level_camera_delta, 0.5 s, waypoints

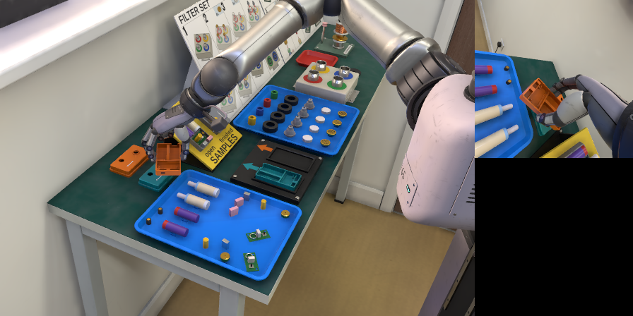R -108 606 809, -2 100 0, -100 -2 -10, 46, tips 13 9 105, 20 68 105, 5 68 105, -8 36 46. Base. Camera 697, 3 60 80, 100 -6 0

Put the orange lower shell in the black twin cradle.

R683520562500422499485t500508499i499496500m500496499r500500500 B500500500
